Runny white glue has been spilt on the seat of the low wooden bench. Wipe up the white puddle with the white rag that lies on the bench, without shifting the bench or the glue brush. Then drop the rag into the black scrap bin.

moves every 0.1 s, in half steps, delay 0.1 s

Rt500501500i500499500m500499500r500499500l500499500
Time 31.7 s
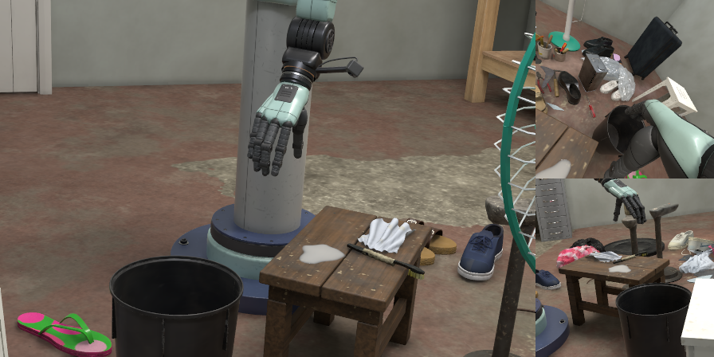C520 R517630632500600500457500410096t515488623i521606624m504606625r487607622l472604602e537485675

R511506508500490500500t500512501i500488501m500488500r500488500l500491505
R532512521500474500500t500512501i500486501l500492504
R558524540500456500500t500514500i500487500m500488500r500489500
R580532554500446500500t500513500i500488500m500488500r500488500l501489503
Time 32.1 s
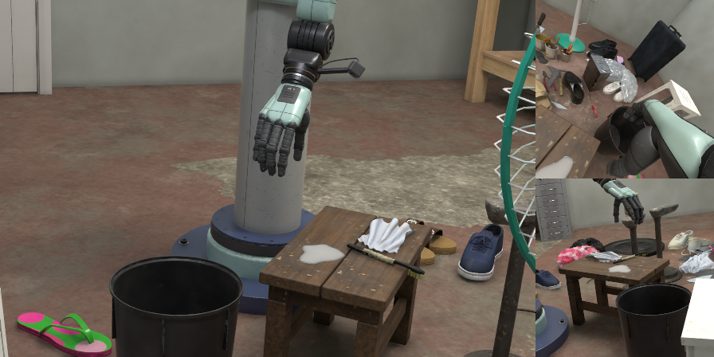C520 R520631634500600500464500407079t515499624i521593625m504595625r487595622l472595607e536486674

R594538563500438500500t500513500i500488500m500488500r500488500l500487502
R600542568501434498500t500514500i500488500m500488500r500489500l500488501
R601542569501430498500t500511500i500489500m500488500r500488500
R603542570501428498500t500503500i500495500m500495500r500495500
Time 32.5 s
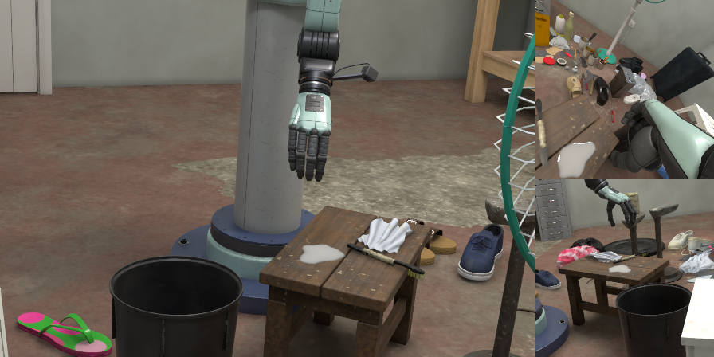C520 R535637644499600500498500400047t515516624i521577625m504580625r488581622l473579610e535490673

R601544569500426500500t500502500i500497500m500495500r500495500l500498499
R600550568500426500500t500499500m500499500r500497500l500496500
R596556566499426497500t500507499i500495499m500497499r500497500
R593564565501426498500t500501500i500499500m500499500l500498500
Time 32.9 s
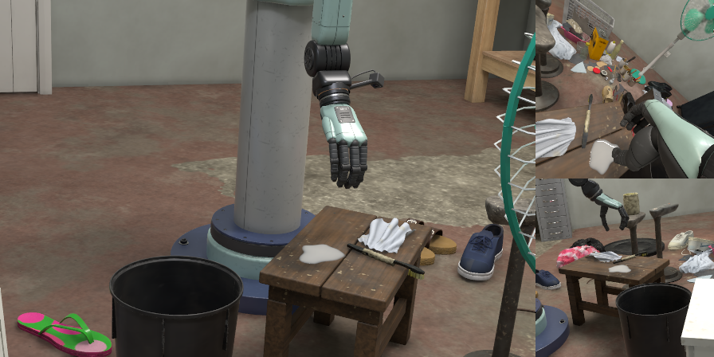C520 R551645655499600500538500408039t515519624i521573625m504574625r488574622l473576609e538497673

R586572559501428498500t501509498i500495499m500497499
R582580554500430500500t500499500i500501500m500501500e529580509
R570586548501434498500i500502500m500500501e524586510
R557588541501438498500m500500501e514588512
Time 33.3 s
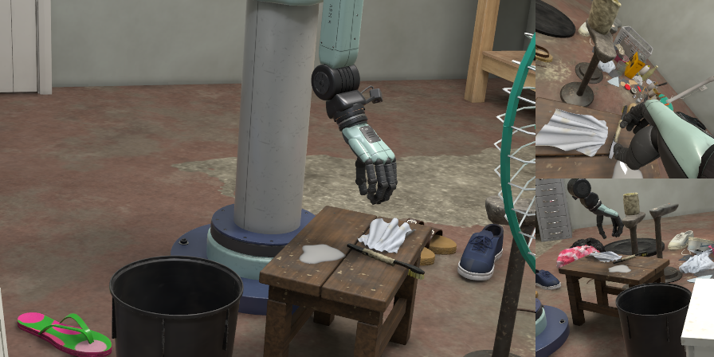C520 R565657665499600500572500431032t515524623i521570625m504573625r488573622l473574609e542508674

R541580530501446498500m500499500
R528564519500458500500
R517542511500472500500
R509522505
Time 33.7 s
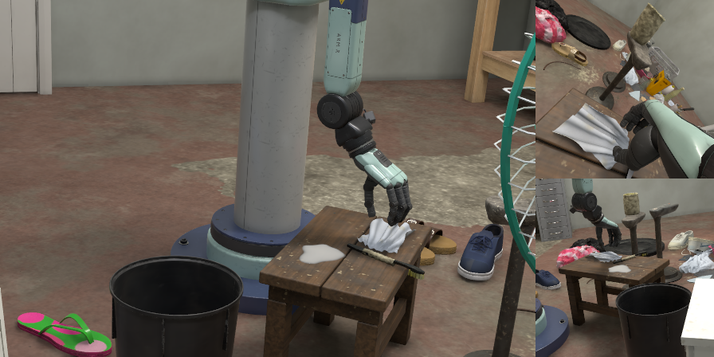C520 R572669670500600500589501455036t515521624i521572625m504572625r488573622l473574609e544522675

hold
hold
hold
R500500500
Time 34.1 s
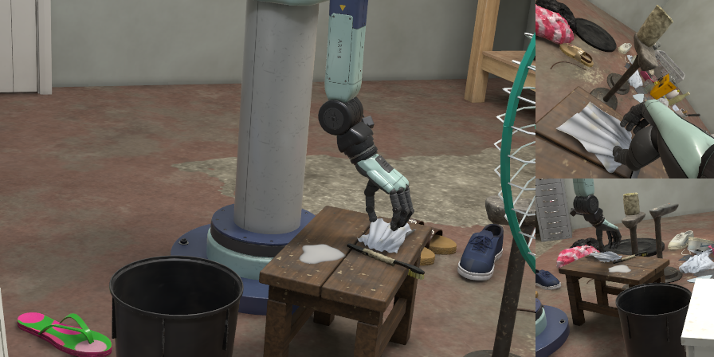C520 R573671670500600500591500458036t515521624i521572625m504572625r488573622l473574609e543524676

R501512498
R500530496498500499500
R500544496
R498548495
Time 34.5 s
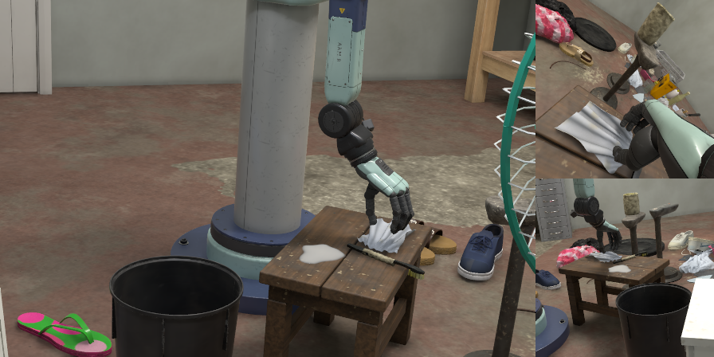C520 R573674670500600500591500458036t515521624i521572625m504572625r488573622l473574609e543526676

R500540496
R499532497
R500522500
Rm500499500r500498500l500499500
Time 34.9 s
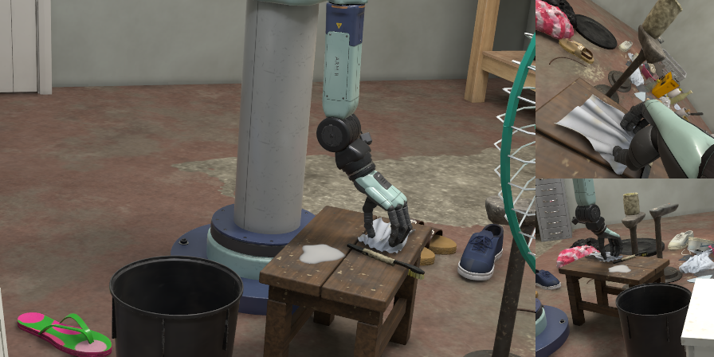C520 R573680669500600500591500458036t515521624i521572625m504572625r488573622l473574609e542533678

R500508500t500504501i500497501m500496501r500495500l500495500
R500506500r500495500
R499504502i500496500m500495500r500494500l500495500
R499502502t500506500i500494500m500494500r500494500l500495500
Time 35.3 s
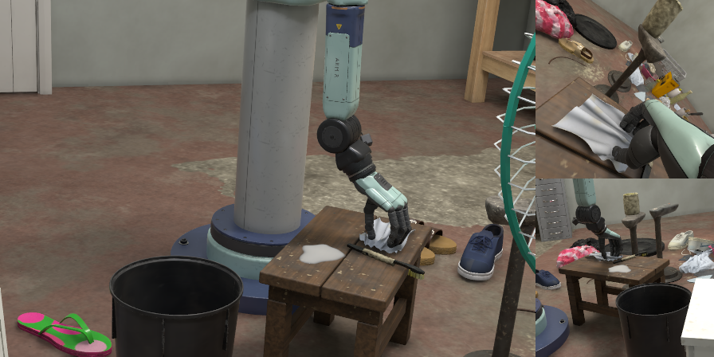C520 R573680669500600500591500458032t516521625i521569626m504568626r488568622l473570609e542534678

Rt500507500i500494500m500494500r500494500l500495500
Rt500507499i500495500m500495500r500494500l500495500
Rt500507500i500494500m500494500r500494500l500495500
Rt500506500i500494500m500494500r500494500l500495500
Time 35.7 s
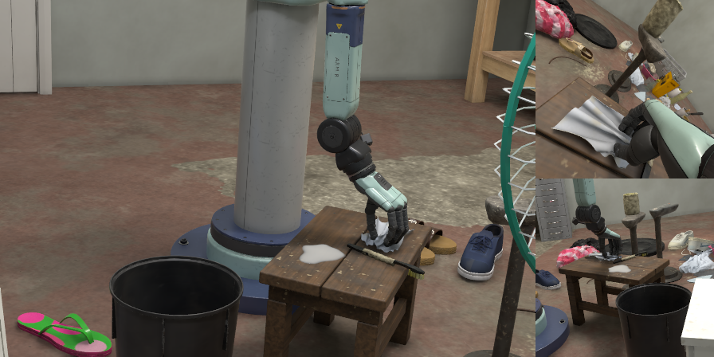C520 R573680669500600500591500458019t515528625i521562626m504561626r488560622l473564609e542533678

Rt500505500i500494500m500494500r500494500l500495500
Rt500507500i500494500m500494500r500494500l500495500
Rt500507500i500494500m500494500r500494500l500495500
Rt500507499i500493499m500494499r500494500l500495500
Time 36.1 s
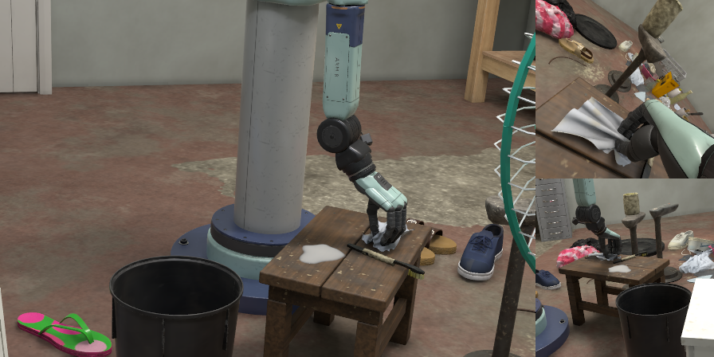C520 R573680669500600500591500458006t515534625i521555626m504553626r487553622l472557609e542534678

Rt500508499i500493498m500494499r500495499l500495500
R499502502t500508499l500494500
Rt501510497i499495498m500498499
Rt502524491i498487495m500494497
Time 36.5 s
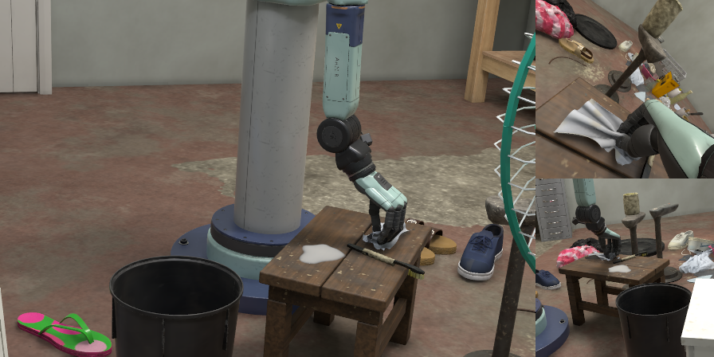C520 R573680669500600500591500458000t515537626i522551626m504548626r487547621l472550610e542533678

Rt504535483i498480492m501491495
Rt505537481i498478490m501490495
Rt505538480
R500502500
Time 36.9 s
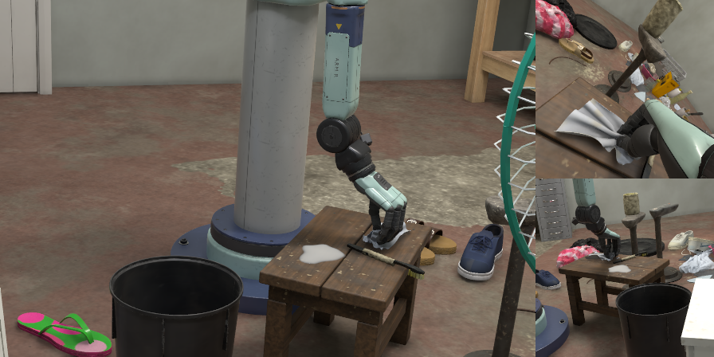C520 R573680669500600500591500458000t515539625i521551626m502547625r487547621l472549609e542534678

Rm503491495
Ri497478489
hold
hold
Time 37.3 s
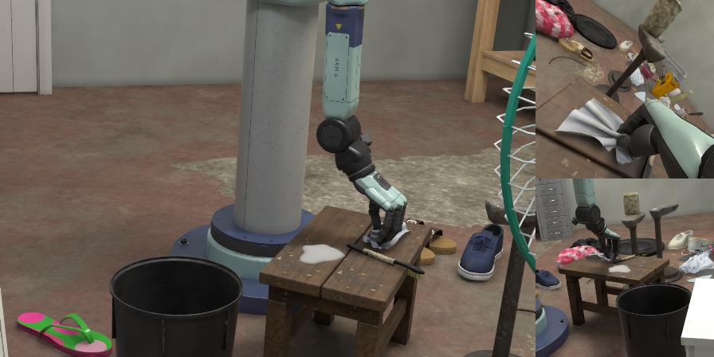C520 R573680669500600500591500458000t515540625i522551626m502546625r487547621l472549609e542534678

R500498500
R496482498
R493464496
R487434491
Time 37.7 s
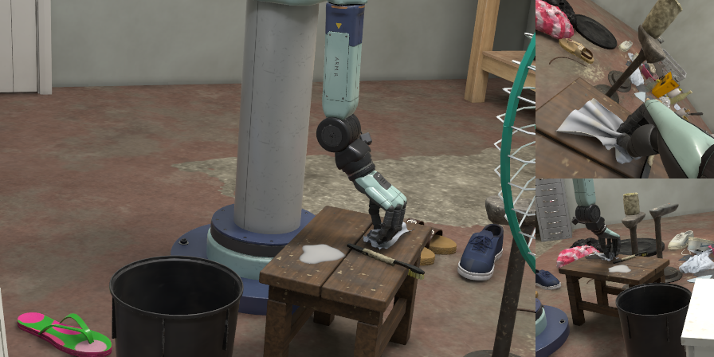C520 R573679669500600500591500458000t515540625i522552626m502546625r487547621l472549609e542533678

R480414487
R467400476
R450402467
R429420454e448420479
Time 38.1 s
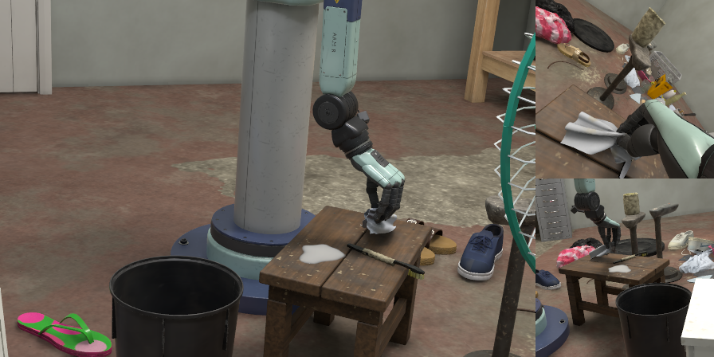C520 R569665666500600499591499458000t515540625i522552626m502546625r487547621l472549609e540521674

R414442444e435442482
R403468435e431470486
R399488431e427492489
R396502432e434508492
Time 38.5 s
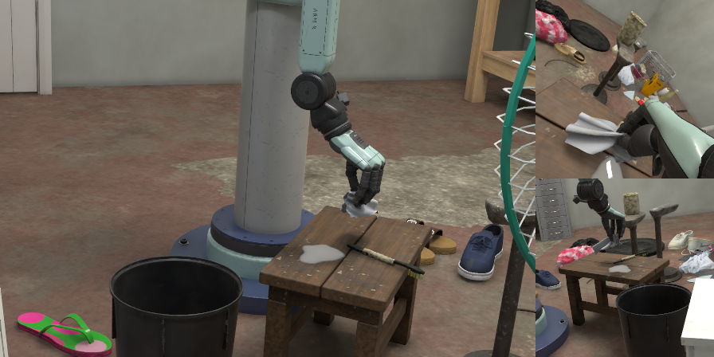C520 R556656657500600499591500458000t515540625i522552626m502546625r487547621l472549609e531510671

R401506434e442516494
R414506444e456516497
R431506455
R458504473
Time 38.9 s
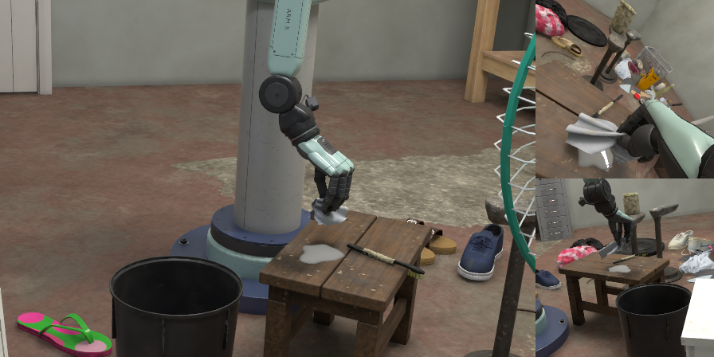C520 R540657647500600500591500458000t515540625i522552626m502546625r487547621l472549609e521511670

R478502486
hold
hold
hold
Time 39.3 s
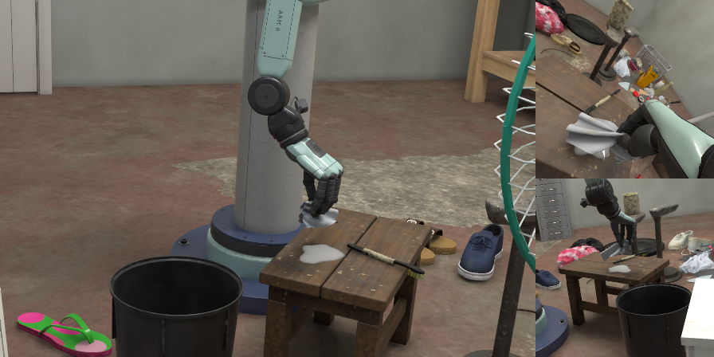C520 R536657644500600500591500458000t515540625i522552626m502546625r487547621l472549609e518513670

hold
hold
R499520497
R497544492
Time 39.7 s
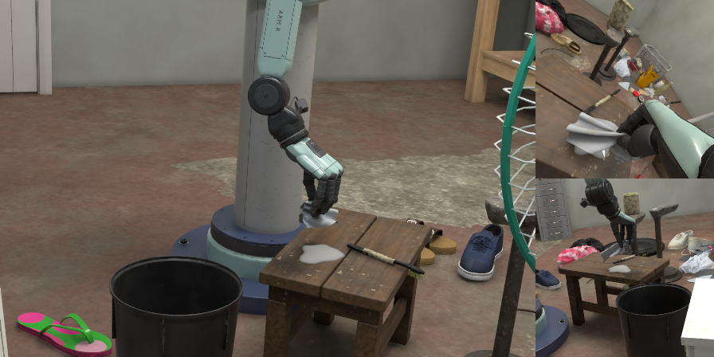C520 R536657644500600500591500458000t515540625i522552626m502546625r487547621l472549609e518513670

R497574489
R495590488
R495592488
R495582488500500500500
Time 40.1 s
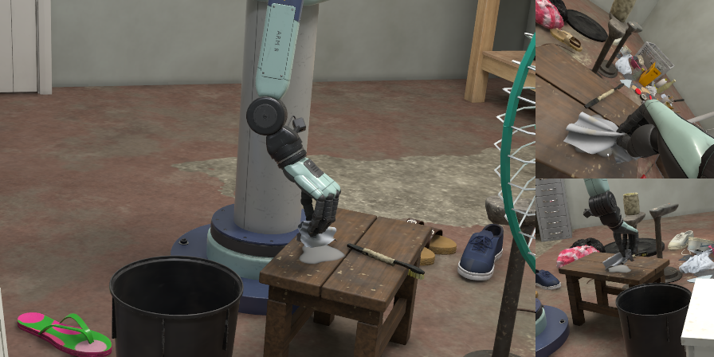C520 R536668643500600500591500458000t515540625i522552626m502546625r487547621l472549609e518522671

R496562491
R497544494500500500500
R497524496
hold
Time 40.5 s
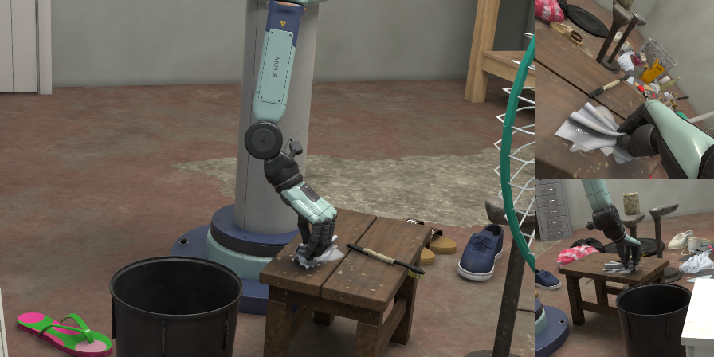C520 R535679641500600500591500459000t515540625i522552626m502546625r487547621l472549609e518535674

hold
hold
R501500503
R502502510
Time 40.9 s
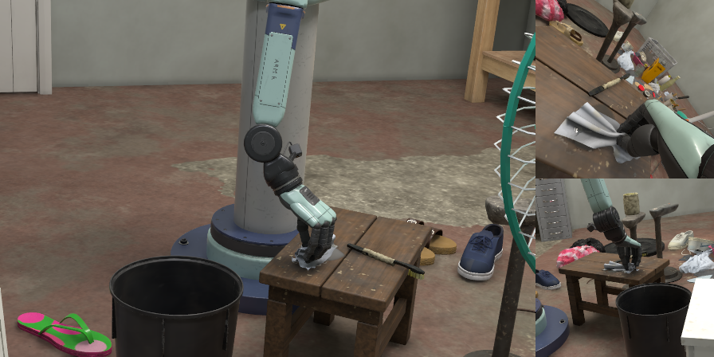C520 R535679641500600500591500459000t515540625i522552626m502546625r487547621l472549609e517537675

R503502520
R506504532
R509504543
R510504550
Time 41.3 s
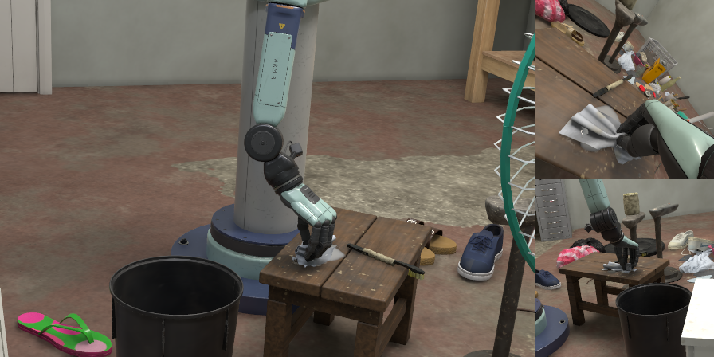C520 R535680644500600500591500458000t515540625i522552626m502546625r487547621l472549609e517536674

R511504551
R510504546
R508504536
R501504516
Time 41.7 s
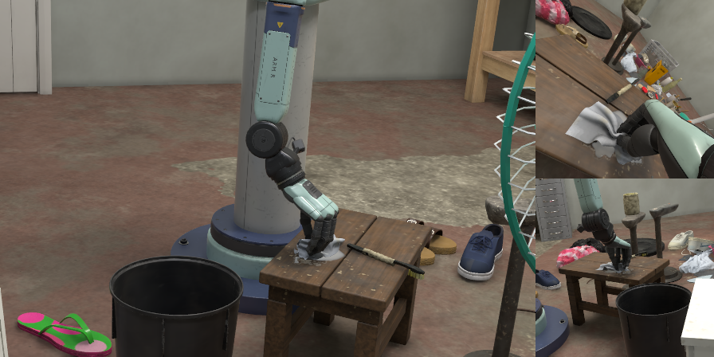C520 R537680652500600500591500458000t515540625i522552626m502546625r487547621l472549609e516535674

R494504495
R484504474t505536481
R478504457
R475504449
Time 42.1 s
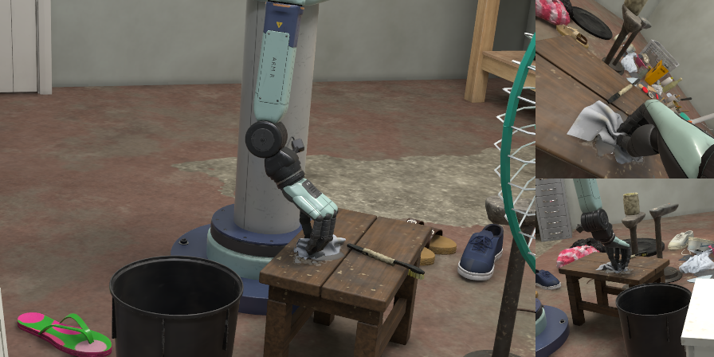C520 R536680651500600500591500458000t515540625i522552626m502546625r487547621l472549609e516535674

R474504446
R476502451
R482502461
R491502486
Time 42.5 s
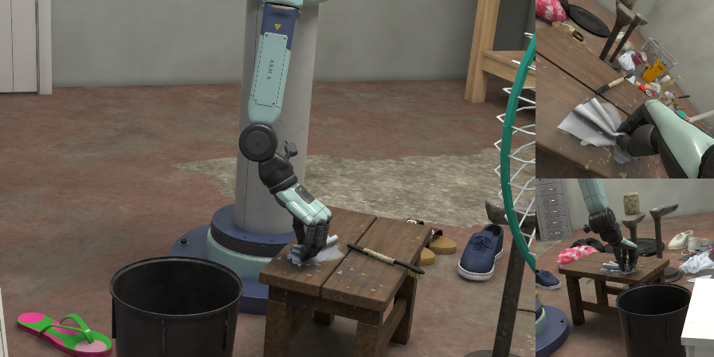C520 R532680643500600500591500459000t515540625i522552626m503546625r487547621l472549609e516537675

R502504513
R514504539
R519504558
R523504568
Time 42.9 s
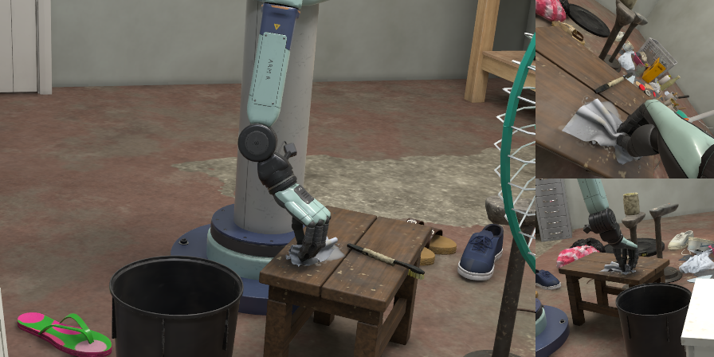C520 R533680645500600500591500458000t515540625i522552626m502546625r487547621l472549609e515537675

R524502571
R520504565
R517504550
R510504512
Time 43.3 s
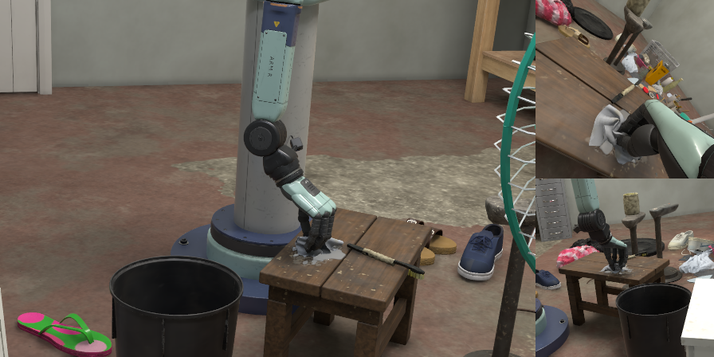C520 R536680655500600500591500458000t515540625i522552626m502546625r487547621l472549609e515534674

R502504474
R498504436
R494504409
R493502406
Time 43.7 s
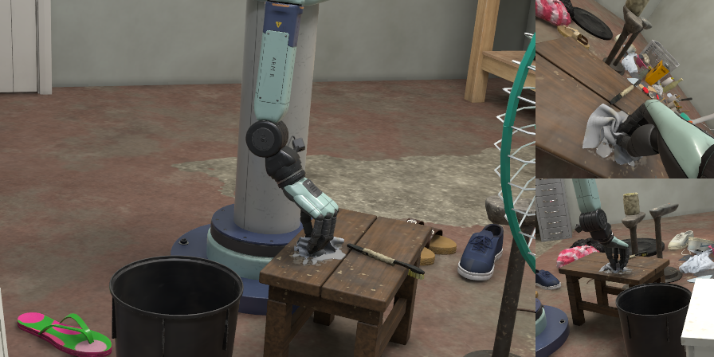C520 R537680652500600500591500458000t515540625i522552626m503546625r487547621l472549609e515534674

R494502420
R497502462
R502502510
R505502555
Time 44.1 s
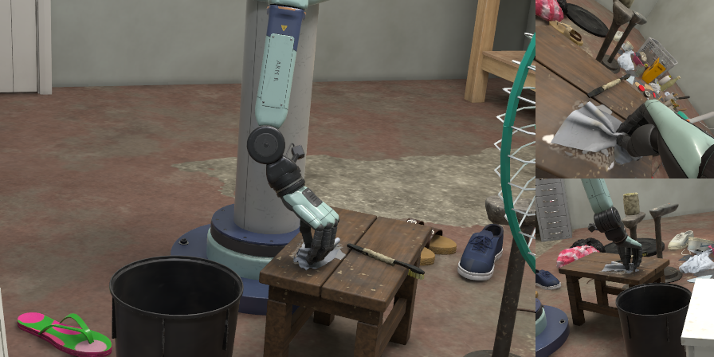C520 R536680641500600500591500459000t515540625i522552626m503546625r487547621l472549609e517537675

R507504581
R506502582
R507502569
R503504529
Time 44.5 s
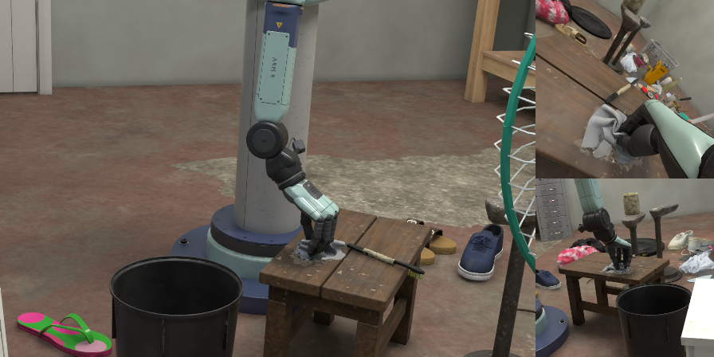C520 R537680652500600500591500458000t515540625i522552626m503546625r487547621l472549609e515535674

R501504485
R498504443
R496502417
R497502415
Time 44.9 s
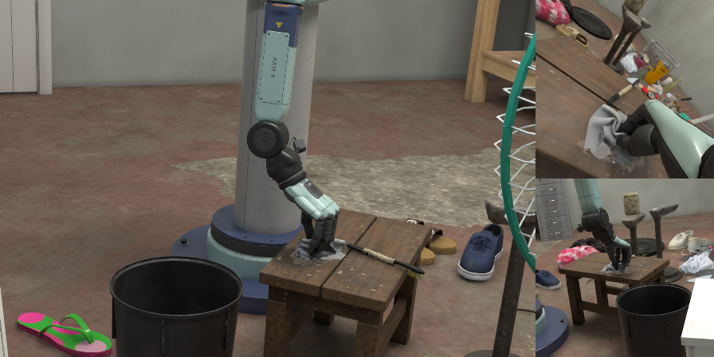C520 R537680650500600500591500458000t515540625i522552626m503546625r487547621l472549609e515535674

R497502428
R500502470
R501502516
R503502563
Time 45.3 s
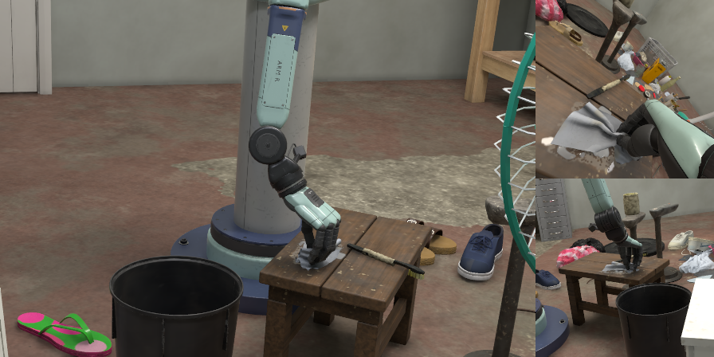C520 R537680641500600500591500459000t515540625i522552626m503546625r487547621l472549609e517537675

R505504589
R505502593
R505502582
R502502556
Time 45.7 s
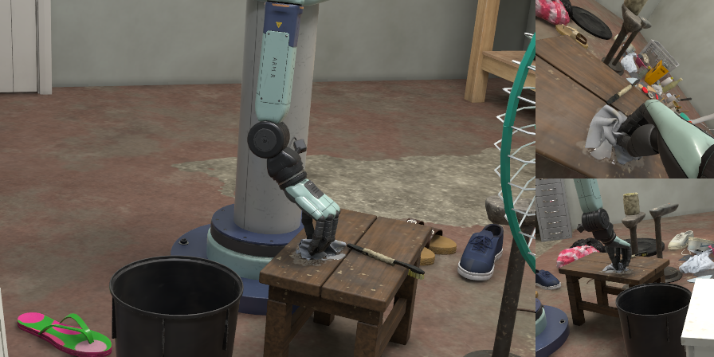C520 R538680653500600500591500458000t515540625i522552626m503546625r487547621l472549609e515535674

hold
hold
hold
hold
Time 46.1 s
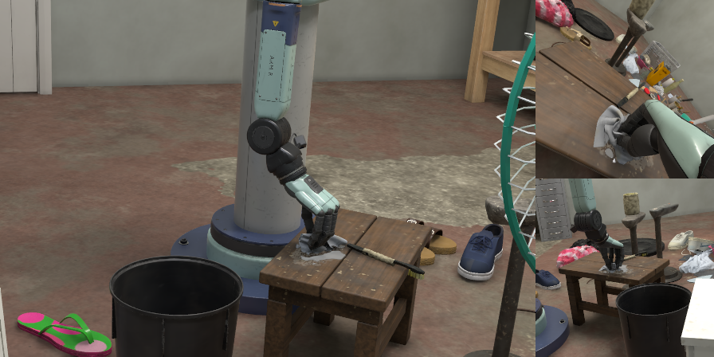C520 R538680658500600500591500458000t515540625i522552626m503546625r487547621l472549609e513534674

R497502501
R485502503
R470504502
R462504491
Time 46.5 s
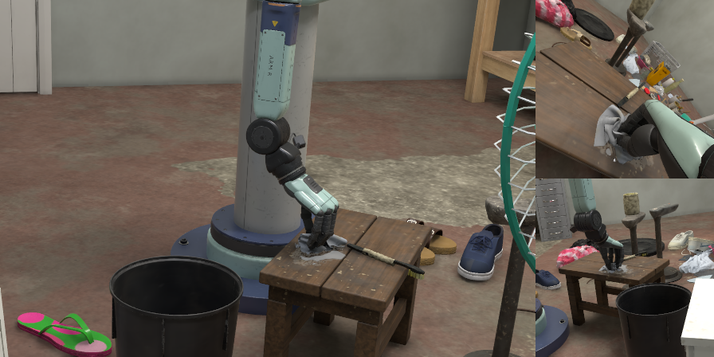C520 R537680659500600500591500458000t515540625i522552626m502546625r487547621l472549609e513534674

R467502476
R484502458
R506504446
R525504448
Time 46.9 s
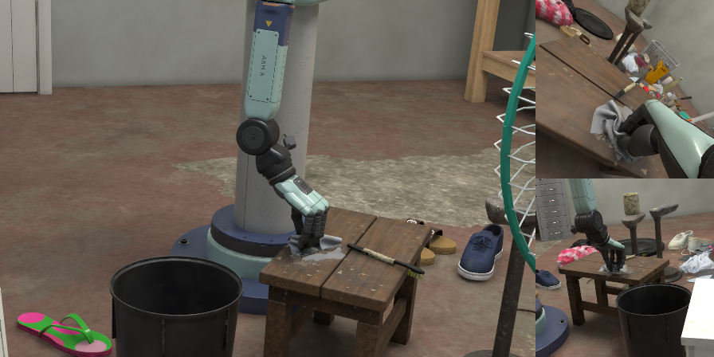C520 R532680655500600500591500458000t515540625i522552626m503546625r487547621l472549609e511534674

R538502461
R539502482
R532502503
R510502519
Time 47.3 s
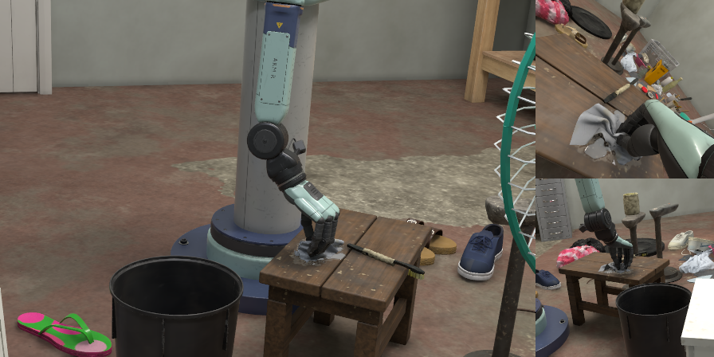C520 R538680650500600500591500459000t515540625i522552626m503546625r487547621l472549609e515535674

R491502527
R470502523
R458502512
R456504493
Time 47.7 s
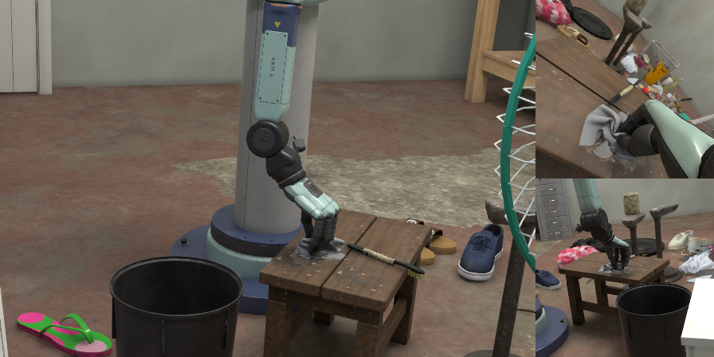C520 R536680653500600500591500458000t515540625i522552626m503546625r487547621l472549609e514534674

R467504473
R484504453
R504504441
R525502443
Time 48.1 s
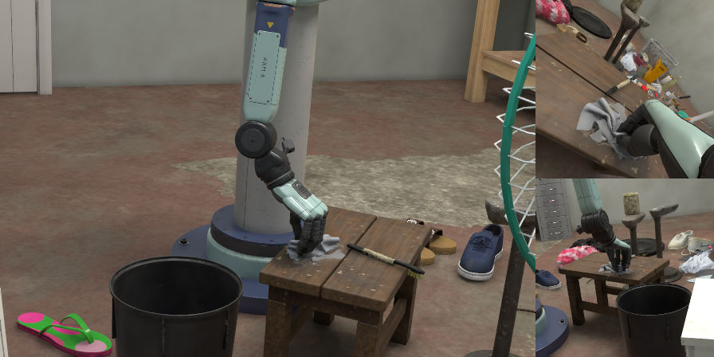C520 R532680649500600500591500458000t515540625i522552626m503546625r487547621l472549609e512535674

R538502454
R538502479
R531502501
R512502520
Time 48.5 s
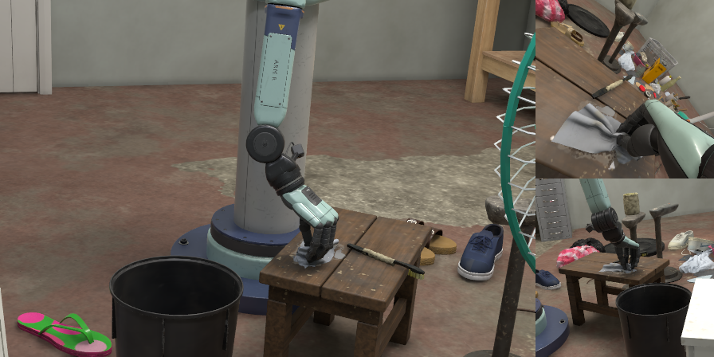C520 R536680643500600500591500458000t515540625i522552626m503546625r487547621l472549609e516537675

R496502529
R478502525
R471502512
R472502490
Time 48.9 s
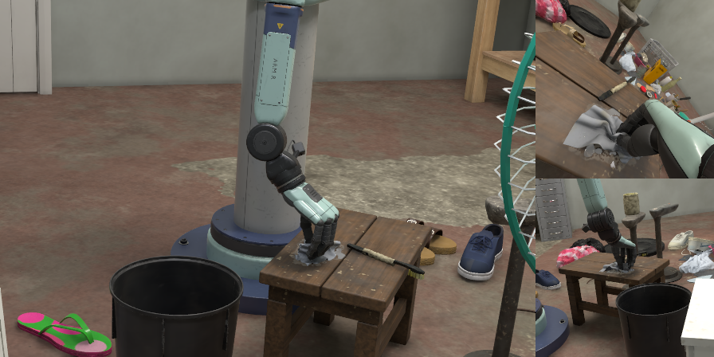C520 R536680647500600500591500458000t515540625i522552626m503546625r487547621l472549609e515536674

R480502469
R499504450
R517502441
R535502446
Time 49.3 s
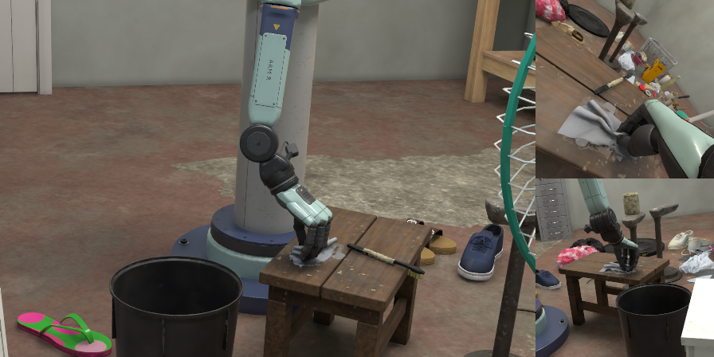C520 R533680642500600500591500458000t515540625i522552626m503546625r487547621l472549609e514537675

R544502460
R542502481
R530502502
R505502521
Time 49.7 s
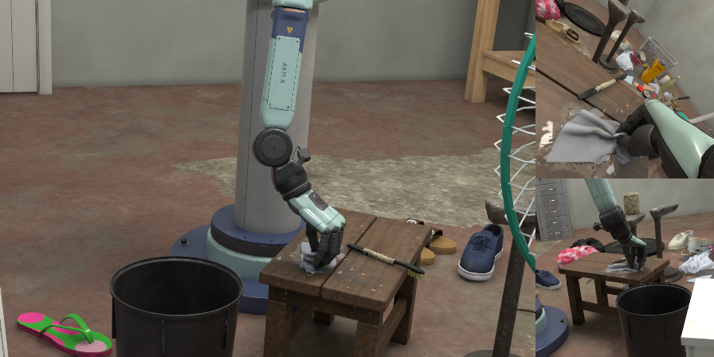C520 R539680637500600500591500458000t515540625i522552626m503546625r487547621l472549609e519539675

R479502532
R452502531
R439502522
R439502504
